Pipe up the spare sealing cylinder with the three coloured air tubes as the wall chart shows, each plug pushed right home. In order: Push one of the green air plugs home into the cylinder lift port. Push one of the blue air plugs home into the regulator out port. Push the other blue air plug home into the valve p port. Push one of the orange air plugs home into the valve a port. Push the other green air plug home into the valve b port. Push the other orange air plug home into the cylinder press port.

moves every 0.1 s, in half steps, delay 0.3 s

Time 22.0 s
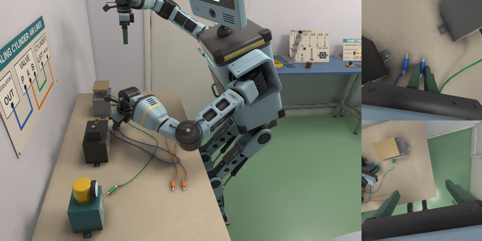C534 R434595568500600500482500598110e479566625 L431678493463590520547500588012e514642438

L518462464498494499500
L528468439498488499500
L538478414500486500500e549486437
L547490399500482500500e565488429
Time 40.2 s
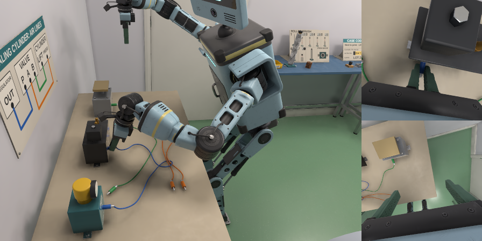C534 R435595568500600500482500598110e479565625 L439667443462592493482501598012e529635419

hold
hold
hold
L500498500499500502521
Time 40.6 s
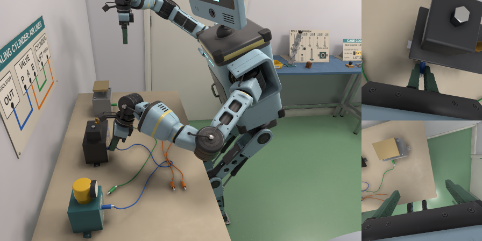C534 R433595568500600500483500598110e479565625 L439667443462592493482500598011e529634418

hold
hold
hold
hold
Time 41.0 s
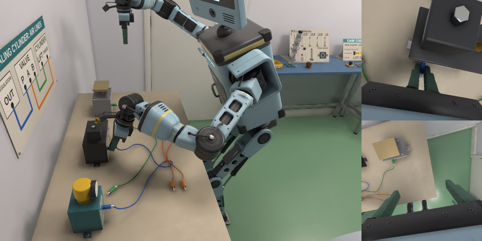C534 R434595568500600500482500598110e479565625 L439667443461592493482500598011e530634418

hold
hold
L504494501
L509484501
L513470502500498500500
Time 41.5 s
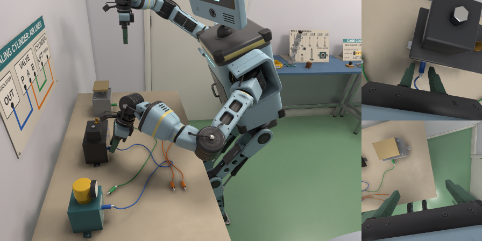C534 R434595568500600500482500598110e479565625 L439667443461592492482500598032e530634418

L521460498500496500500
L536462484500484500500
L551470465500470500500
L568486445500456500500
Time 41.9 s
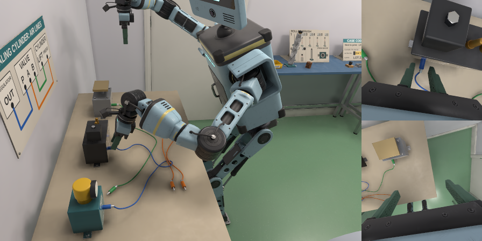C534 R434595568500600500482500598110e479565625 L441662443461592492481500598032e530633417

L581500427500444500500
L589508419500434500500
L592510415500430500500
L594510415500430500500
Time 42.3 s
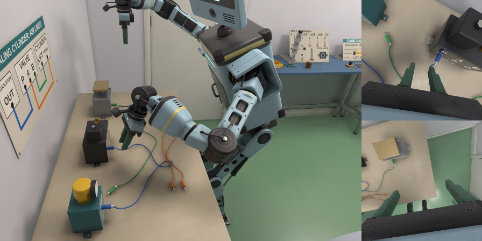C534 R434595568500600500482500598110e479565625 L454657434464591482455500589032e538631411

L596510416500430500500e571468472
L597510419498430499500e573460473
L594510419498432499500
L586510426500438500500
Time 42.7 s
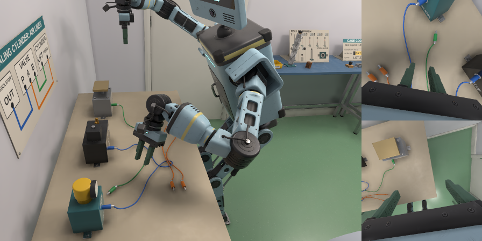C534 R434595568500600500482500598110e479565625 L475659415478591465416500554032e554628404

L574508437500446500500
L554506455498460499500
L534502473498474499500
L516500487500488500500
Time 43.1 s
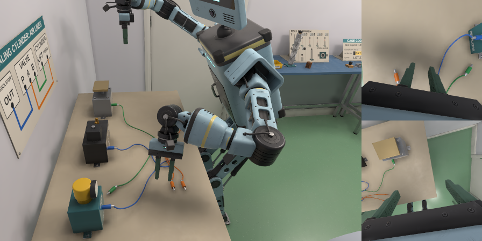C534 R434595568500600500482500598110e479565625 L495661398497591458400500508032e569618399

hold
hold
hold
B500498500
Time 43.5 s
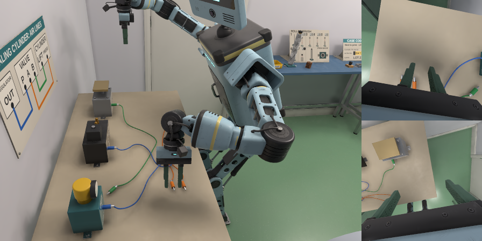C534 R434595568500600500482500598110e479565625 L501661392504591458400500491032e575613399

B499492500
B498483501
B497476501
B496473501
B496474501
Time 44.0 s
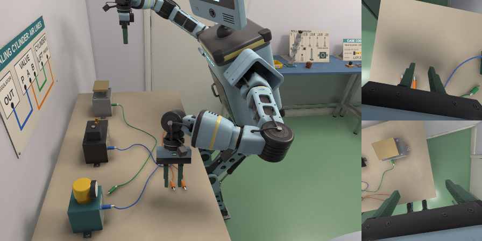C534 R434595570500600500482500598110e479565626 L501662394504591458400500491032e574613400

B497478501
B498485501
B499493500
hold
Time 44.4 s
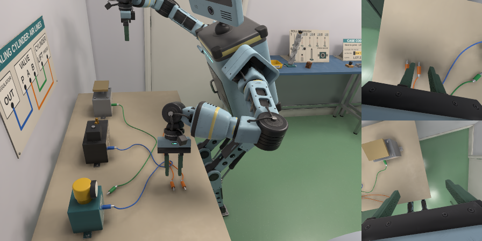C534 R433595582500600500482500598110e479565637 L501661406504591458400500491032e574613411

hold
hold
hold
hold
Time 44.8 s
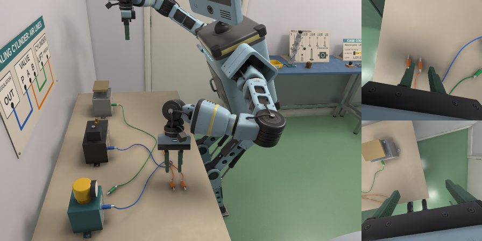C534 R433595585500600500482500598110e478565642 L501661409504591458400500491032e574613415

L500510500500494500500
L500526497500486500500
L498542499500478500500
L498550499500474500500
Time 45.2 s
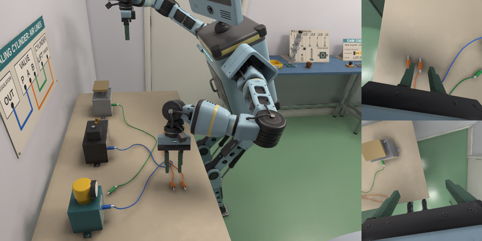C534 R433595584500600500482500598110e478565641 L501662409504591458400500490032e574613415

L498550499502480501500
L500542500500488500500
L500530500
L499518502
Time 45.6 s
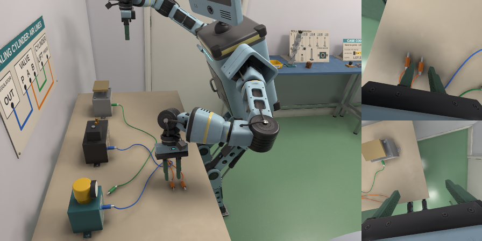C534 R433595584500600500482500598110e478565641 L501671409511591459403500474032e571619416

L500508500
hold
hold
hold
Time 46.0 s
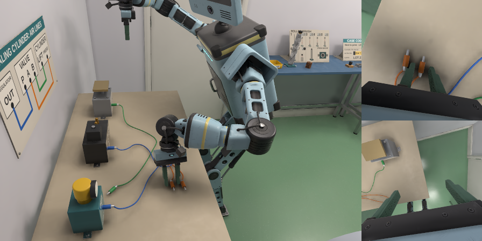C534 R433595584500600500482500598110e478565641 L501677409513591460404500471032e570623417

L501502498
L500504497502500501468
L500504497
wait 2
L500500500
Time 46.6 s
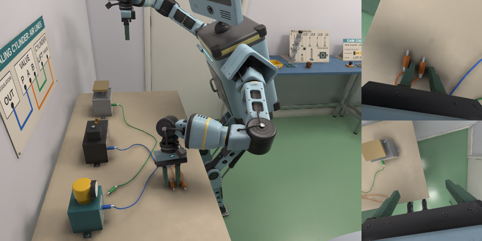C534 R433595584500600500482500598110e478565641 L501678408512591460404500471028e570622417

L500492500
L499482502
L494470505499504502500
L489460512498512499500
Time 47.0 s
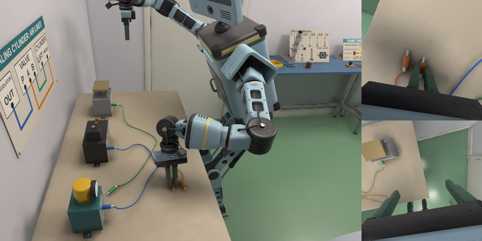C534 R433595584500600500482500598110e478565641 L501678408512591460404500471011e570622417

L472458529498528499500
L452464547500546500500
L435472564500562500500
L421480579500574500500
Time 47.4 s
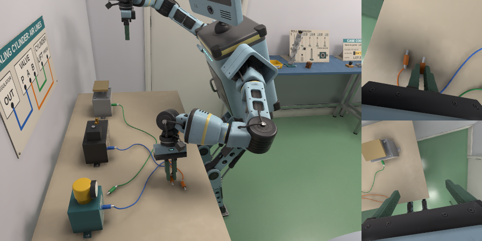C534 R433595584500600500482500598110e478565641 L499670410509591459402500478011e570621417

L416482587500580500500e452520512
L415482589500582500500
L416482590499582502500
L418486591499582502500
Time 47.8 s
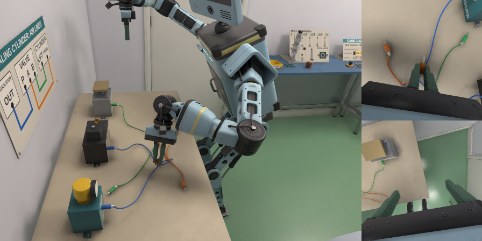C534 R433595584500600500482500598110e478565641 L484664426489591460404500528011e562626418

L418486591500582500500
L421488586502578501500
L432498572502564501500
L444510551500548500500
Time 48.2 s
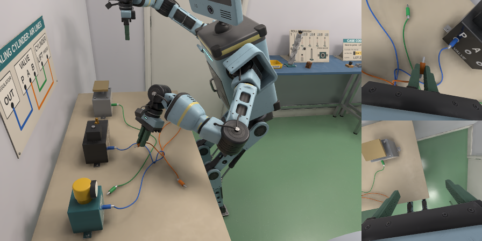C534 R433595584500600500482500598110e478565641 L465661446467591474439500579011e550630423

L457522529499528502500
L472530512502512501500
L484528501500504500500
L491518499
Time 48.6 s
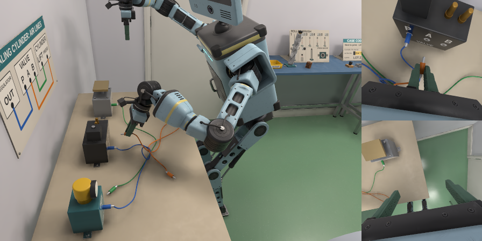C534 R433595584500600500482500598110e478565641 L451661460459591491479500598011e539633428

L496508499e500496497
hold
hold
hold
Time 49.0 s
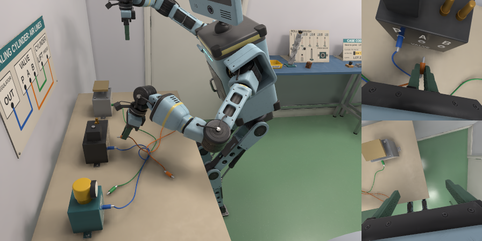C534 R433595584500600500482500598110e478565641 L447666461459591492482500598011e537635430

L493500495
L487502488
L477502484502500501500
L474502481
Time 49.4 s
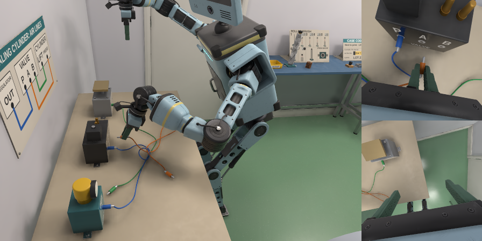C534 R433595584500600500482500598110e478565641 L447666460459591492482500598011e537634430

L477500484
L480500490
L483500496
L485500497
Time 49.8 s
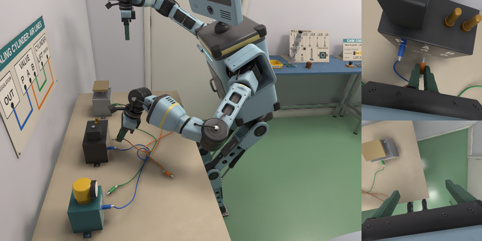C534 R433595584500600500482500598110e478565641 L442667457458591493482499598011e535634431

L487500498
L491500499
L493498500
hold
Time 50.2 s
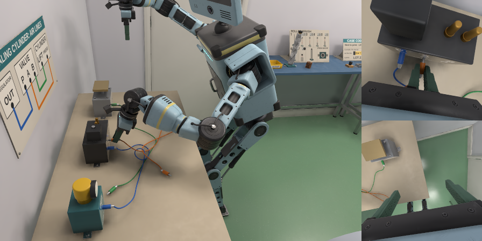C534 R433595584500600500482500598110e478565641 L439667456459591493482499598011e532634432

hold
L485500497
L476500495
L473500496
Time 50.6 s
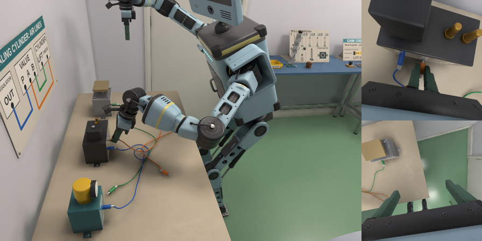C534 R433595584500600500482500598110e478565641 L438667456459591493481500598011e531634433

L467500494
hold
L476500495
hold
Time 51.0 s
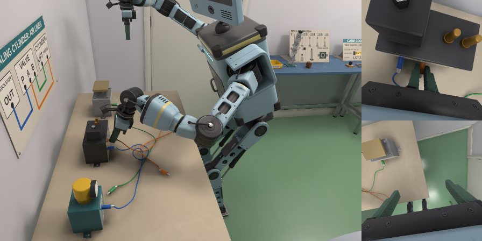C534 R434595584500600500482500598110e478565641 L436667455460591493482500598011e529634434

hold
L490500497499500504500
L500500500500500503500
L502500501
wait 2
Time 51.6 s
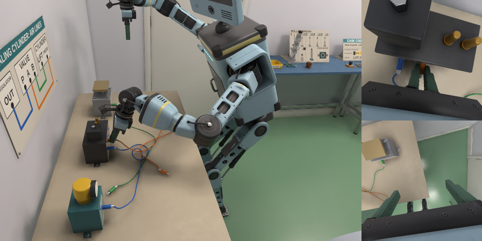C534 R434595584500600500482500598110e478565641 L436667455461592493482500598011e528633435

L500500503500500500521
hold
hold
hold
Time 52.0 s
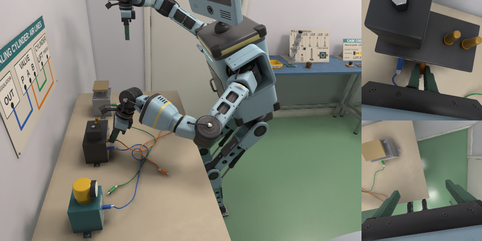C534 R433595584500600500482500598110e478565641 L436667455460592493482500598011e529634434

hold
hold
L503492500
L507480500
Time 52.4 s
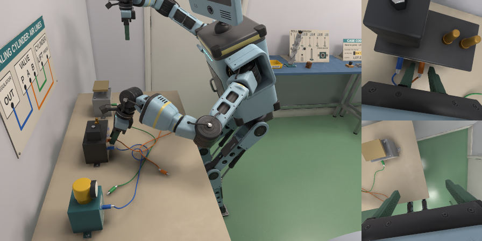C534 R433595584500600500482500598110e478565641 L436667455460592493482500598032e529634434

L514466498500498500500
L519458491500494500500
L522460466500486500500
L524470439500474500500
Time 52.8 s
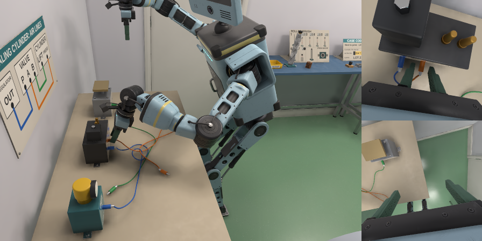C534 R433595584500600500482500598110e478565641 L437664455460592493482500598032e529633434

L525484407500460500500
L522496383500450500500e531482478
L521502370499446502500
L522504369499444502500
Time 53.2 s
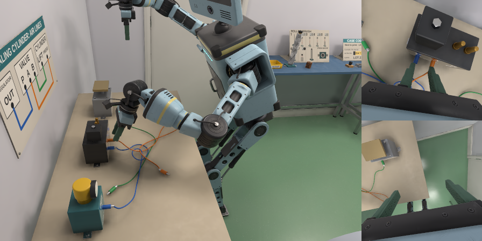C534 R433595584500600500482500598110e478565641 L442656445462591487467500594032e533630430

L522508376500446500500
L518508385499452502500
L509514411499462502500
L501520440498474499500
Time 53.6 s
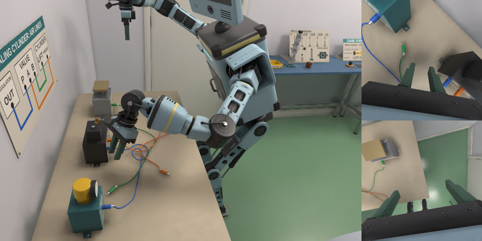C534 R433595584500600500482500598110e478565641 L447657417470591472431499573032e538627426

L495520469498488499500
L493516490499496502500
L496510499
hold
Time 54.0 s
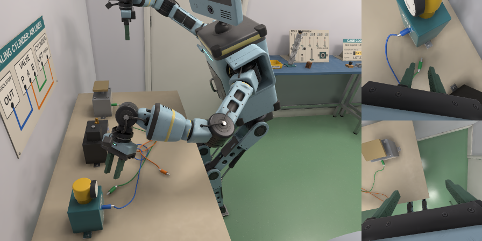C534 R433595584500600500482500598110e478565641 L449660400478591465415500553032e537626427

hold
L499510502
L500522503498502499500
L501538506
